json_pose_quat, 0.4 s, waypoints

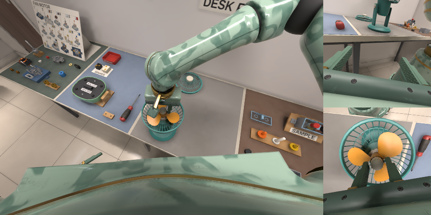R 333 -22 211, 0 0 -100, 15 99 0, 38. L 162 256 10, 55 -84 -7, -84 -54 -4, 110. Base. Camera 109 -4 628, 49 -3 -87, -6 -100 0
{"right": {"position": [0.333, -0.022, 0.211], "rotation": [0.000, -0.077, -0.997, 0.001], "gripper": 0.038}, "left": {"position": [0.162, 0.256, 0.010], "rotation": [0.312, 0.636, -0.362, 0.606], "gripper": 0.110}, "base": [0.000, 0.000, 0.000]}

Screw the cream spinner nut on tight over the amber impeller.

{"right": {"position": [0.332, -0.022, 0.210], "rotation": [0.000, 0.020, -1.000, 0.001]}}
